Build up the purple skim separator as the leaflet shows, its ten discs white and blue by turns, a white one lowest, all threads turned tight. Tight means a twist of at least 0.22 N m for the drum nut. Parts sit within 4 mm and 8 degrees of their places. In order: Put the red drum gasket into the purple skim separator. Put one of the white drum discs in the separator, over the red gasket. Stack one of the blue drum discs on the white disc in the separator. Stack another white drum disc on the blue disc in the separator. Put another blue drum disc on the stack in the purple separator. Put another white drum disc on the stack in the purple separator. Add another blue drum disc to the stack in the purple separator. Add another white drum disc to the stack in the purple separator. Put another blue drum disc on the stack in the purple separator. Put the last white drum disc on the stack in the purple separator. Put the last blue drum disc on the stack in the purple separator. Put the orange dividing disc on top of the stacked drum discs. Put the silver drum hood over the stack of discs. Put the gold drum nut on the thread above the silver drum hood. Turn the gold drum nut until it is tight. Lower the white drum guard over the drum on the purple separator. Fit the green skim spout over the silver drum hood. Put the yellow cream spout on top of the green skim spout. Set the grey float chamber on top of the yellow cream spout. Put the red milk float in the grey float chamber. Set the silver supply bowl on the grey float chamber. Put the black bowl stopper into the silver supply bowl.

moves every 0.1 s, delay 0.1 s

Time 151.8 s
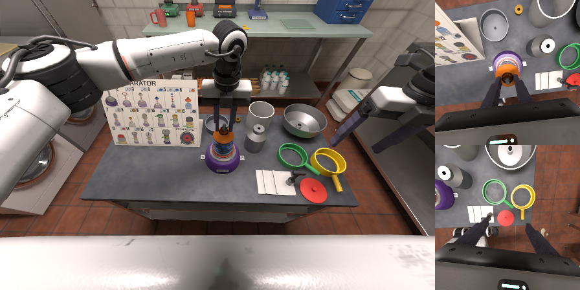C554 R601590311500600500598500480104e637529245 L507599336500600501600500498036e439533303

L472476497
L458486496
L450493496
L448495496
L447497496
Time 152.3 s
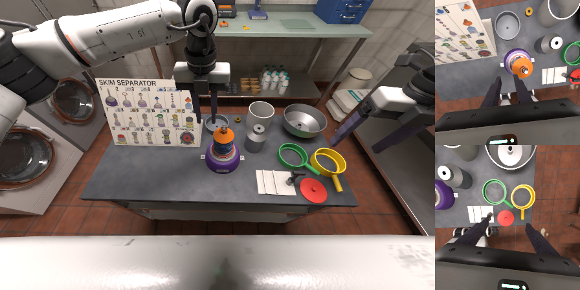C554 R601590311500600500598500480104e637529245 L489587334500600501600500498036e422529301

L446499496
L446501496
L446502496
L447503495
L448503495e466500473
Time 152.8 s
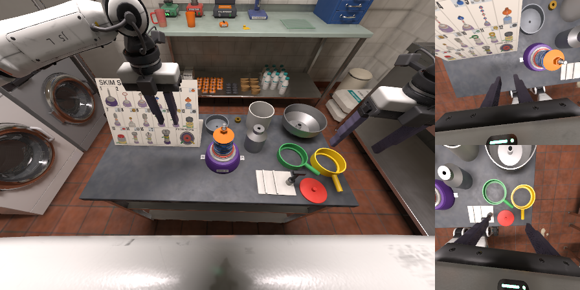C554 R601590311500600500598500480104e637529245 L459587332500600501600500498036e397530289

L455504497
L464504497
L478505498
L491505499
L498503500
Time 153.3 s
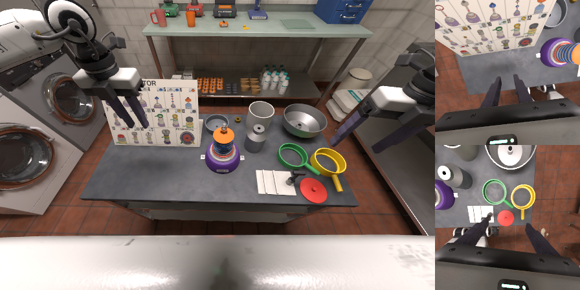C554 R601590311500600500598500480104e637529245 L437589330500600501600500498036e384531278

hold
hold
B500500501
B500500507
B500500519
R499500500 L499501500 B500500534
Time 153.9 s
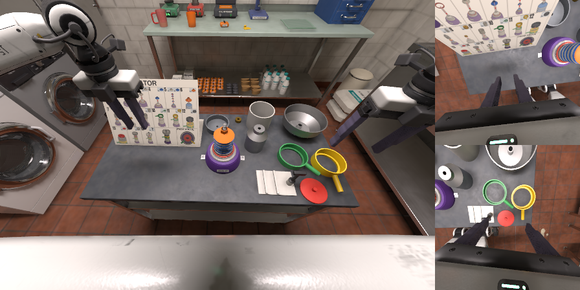C554 R601590311500600500598500480104e637529245 L437590330500600501600500498036e383532277

R499500501 B500500546
R499500501 B500500556
L499500499 B500500564
R499500500 B500500569
B500500571
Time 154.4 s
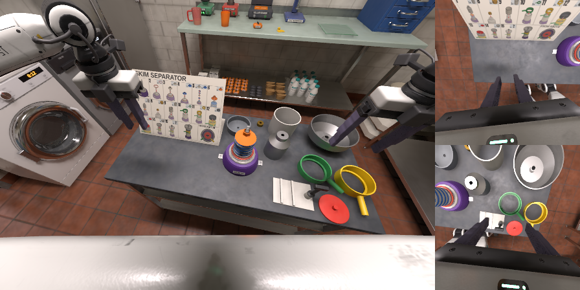C554 R601590311500600500598500480104e637529245 L436590330500600501600500498036e383532277

B500500571
B500500567
B500500561
B500500552
B500500541
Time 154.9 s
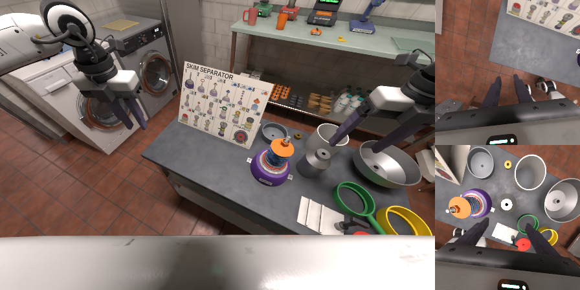C554 R601590311500600500598500480104e637529246 L436590330500600501600500498036e383532277

R501500500 L501500501 B500500529
B500500515
R502500499 L502500501
L501499500
hold
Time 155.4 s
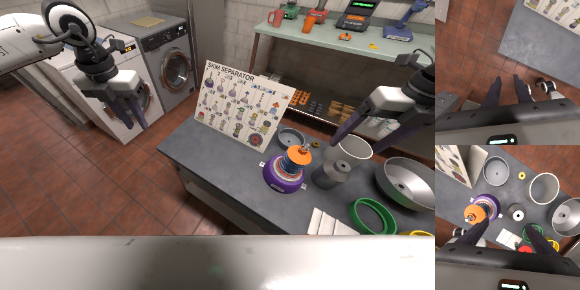C554 R601590311500600500598500480104e637529245 L437590330500600501600500498036e384532277

hold
R499500500
hold
hold
R504506499500500500462
R510513499
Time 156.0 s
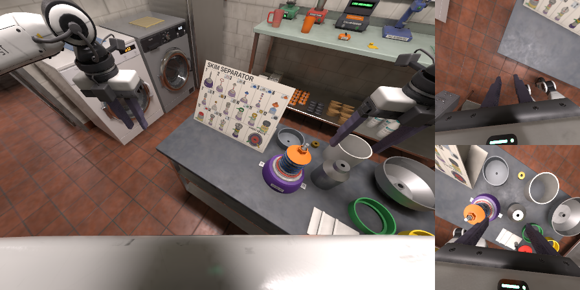C554 R601590311500600500598500480104e637529245 L437590330500600501600500498036e383532277

R518525498
R524535497
R522537497
R515532498
R508522499
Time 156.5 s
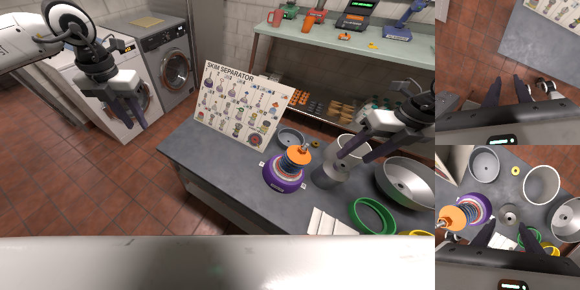C554 R611606309500600500598500480066e638533240 L437590330500600501600500498036e383532277

R503511500
R500504500
hold
hold
hold
R499507501
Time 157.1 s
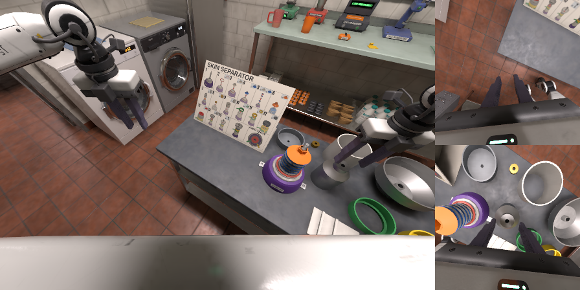C554 R612611309500600500598500480066e638534239 L437590330500600501600500498036e383532277

R499514501
R499519501
R500520501
R500515500
R500508500500500500470
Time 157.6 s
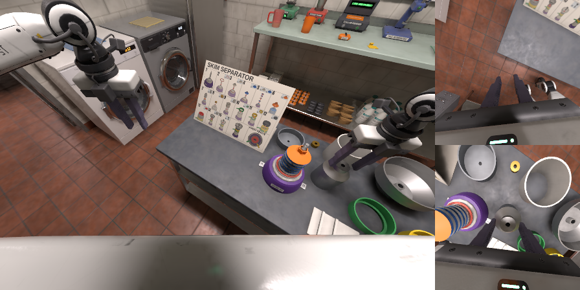C554 R612618310500600500598500480066e638535241 L437590330500600501600500498036e383532277

R500504500
hold
hold
hold
hold
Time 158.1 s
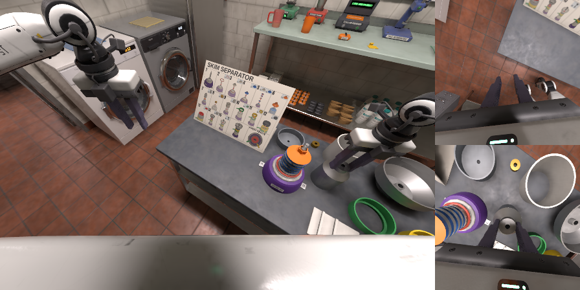C554 R612621310500600500598500480046e638535242 L437590330500600501600500498036e383532277

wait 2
R500494500
R500486500
R500472500
R500459500
R498452500
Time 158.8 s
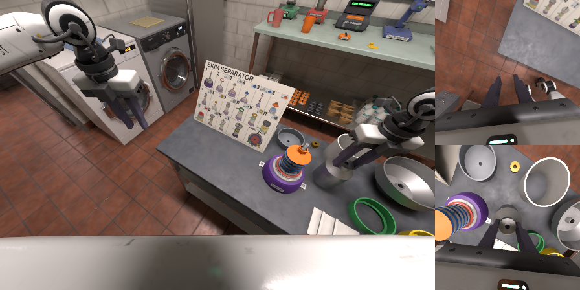C554 R612614310500600500598500480045e638535240 L437590330500600501600500498036e383532277

R495450501500499500500
R491450501500498500500
R488451501499498500500e497488510
R484453502499498500500e496484514
R479454504500497500500
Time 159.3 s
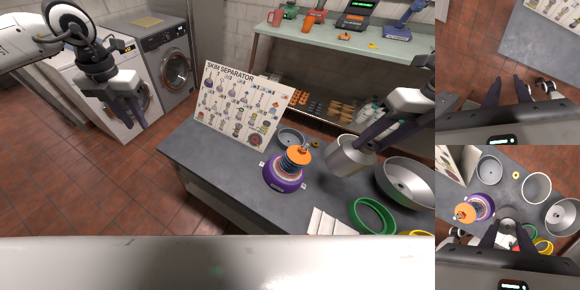C554 R609587310500600500598500482045e638531242 L437590330500600501600500498036e383532277

R475456503500496500500
R472458503500496500500
R466464505500496500500
R461470506500495500500
R456481506500495500500e484479525
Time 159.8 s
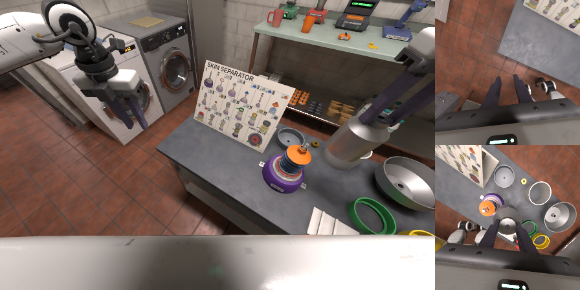C554 R596565312500600500599500488045e633521253 L437589330500600501600500498036e383532277

R454492505500495501500e483481524
R461500505500496501500
R471506504500497501500
R484508502
R495506500
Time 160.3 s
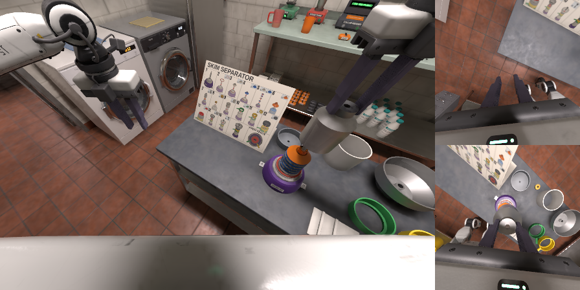C554 R572559315500600499600500497045e625513266 L437590330500600501600500498036e383532277

R500503500
hold
R500500500
hold
R500500500
R500506500
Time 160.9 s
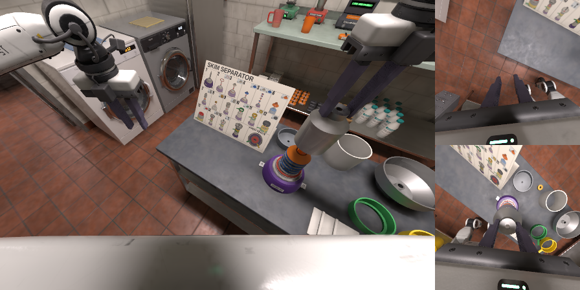C554 R571561315500600499600500498045e625513266 L437590330500600501600500498036e383532277

R500514500
R499526501
R499534501
R500532500
R500525500501500500500e503505497
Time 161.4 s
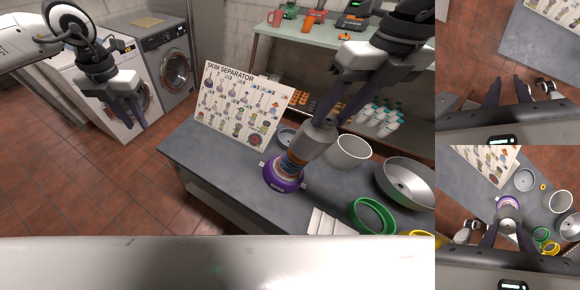C554 R570572315500600499600500498045e626518266 L437590330500600501600500498036e383532277

R500522500
R500521500
R500526500
R500530500
R500527499
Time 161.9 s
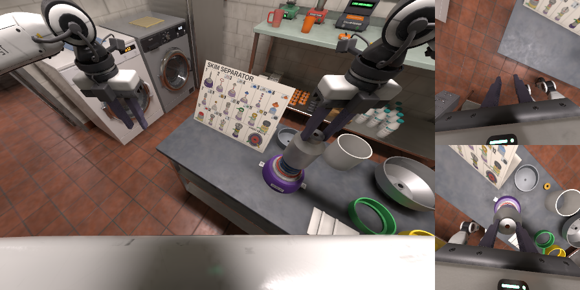C554 R570586315500600500600500497045e627522266 L437590330500600501600500498036e383532277

R500521500
R500517500
R500514500
R500510500
R500506500
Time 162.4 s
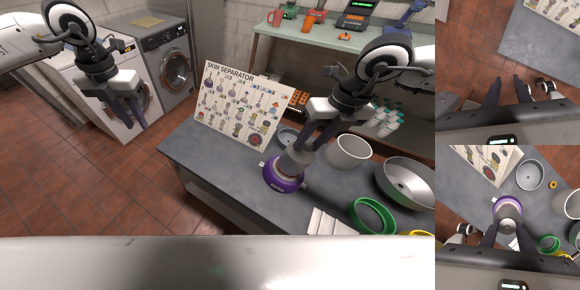C554 R570599315500600500600500498045e628526266 L437590330500600501600500498036e383532277

R500503500
hold
hold
R500501500500500500515
hold
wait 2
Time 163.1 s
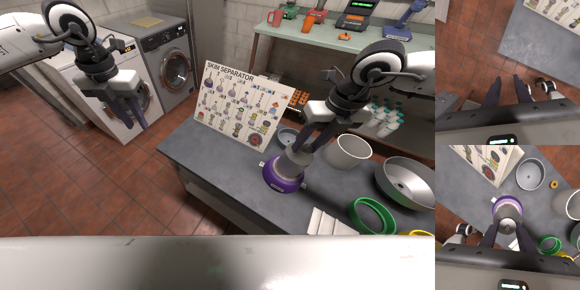C554 R570600315500600500600500497045e628527267 L437590330500600501600500498036e383532277

hold
R500500500
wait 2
R500496500
R500489500
R501482501500501500500
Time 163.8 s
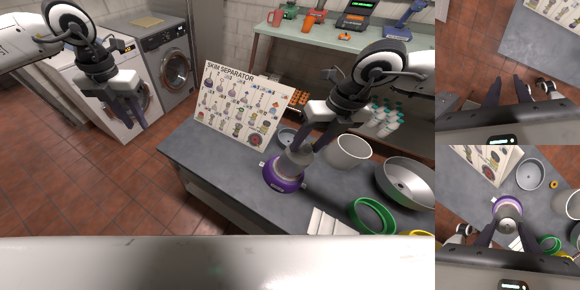C554 R570600315500600500600500497060e628527267 L437590330500600501600500498036e383532277

R503475502500502500500
R508475506500506500488e500489497
R515483511499512500500
R521491515499516500500
R523495517500517500500
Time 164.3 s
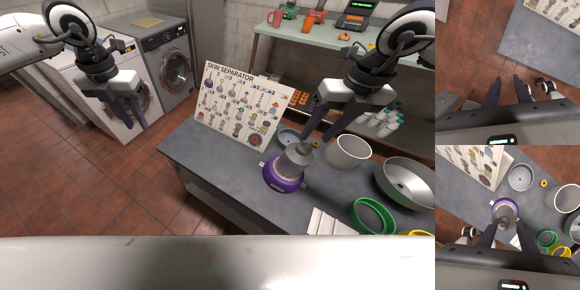C554 R575589319500600500599500484048e628523265 L437590330500600501600500498036e383532277

R523498518500518499500
R522501517500518499500
R522505517500518500500
R522508516501518500500
R521512516501518499500
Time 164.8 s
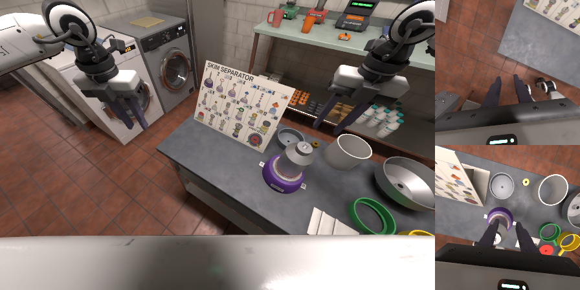C554 R588589328499600499587500451048e628524265 L437590330500600501600500498036e383532277

R520516515500518499500
R519519515500518500500
R519521515501518500500
R519522515501518500500
R519522515500517499500
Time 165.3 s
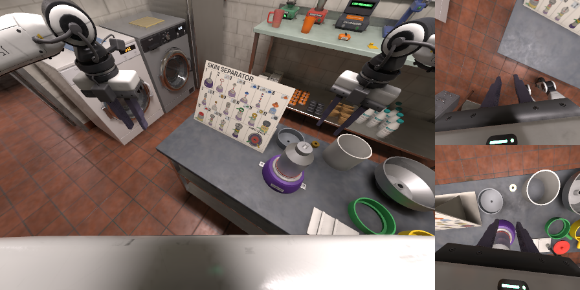C554 R598598336500600500567500426048e627527267 L437590330500600501600500498036e383532277

R519522515500517499500e495502507
R519522515501518500500
R519521515501518500500
R519522514501518500500
R519523514501518500500
